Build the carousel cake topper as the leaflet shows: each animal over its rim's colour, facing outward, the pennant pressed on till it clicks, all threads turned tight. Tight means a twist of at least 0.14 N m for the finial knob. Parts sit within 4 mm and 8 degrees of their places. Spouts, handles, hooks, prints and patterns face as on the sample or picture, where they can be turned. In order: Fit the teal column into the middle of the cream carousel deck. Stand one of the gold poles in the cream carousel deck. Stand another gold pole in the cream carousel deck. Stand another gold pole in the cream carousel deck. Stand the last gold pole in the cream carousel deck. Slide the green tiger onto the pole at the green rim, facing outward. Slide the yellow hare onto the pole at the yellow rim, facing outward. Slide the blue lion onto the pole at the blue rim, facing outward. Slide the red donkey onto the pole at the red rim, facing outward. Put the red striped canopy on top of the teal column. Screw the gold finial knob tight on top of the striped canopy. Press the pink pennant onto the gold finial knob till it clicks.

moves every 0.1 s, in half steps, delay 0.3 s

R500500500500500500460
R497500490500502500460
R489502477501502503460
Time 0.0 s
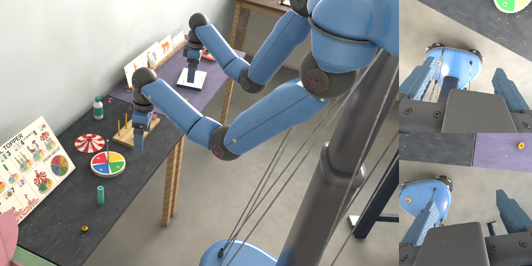C539 R519718614500600500514500599094e570682557 L477720506500600500514500599094e539674457

R476504454502506505500
R464508428504510508460
R457510411503512510460
R453510403503512510466
R452510401503512510500
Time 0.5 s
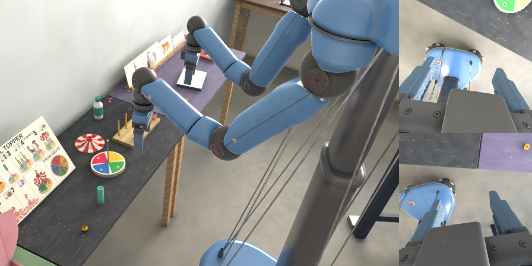C539 R513719604497600502518499598060e572684551 L477720507500600500514500599094e539674457

R449510402502512511500
R450510406502512511500
R454510408502512511500
R462508426501510509500
R475506449500506506500
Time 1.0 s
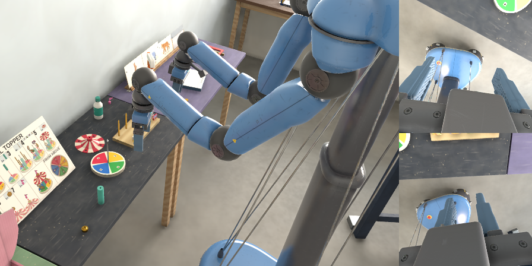C539 R500722577488599506530497595026e577686540 L477720506500600500514500599094e539674457

R486504474499504504500
R494502492499502502500
hold
hold
hold
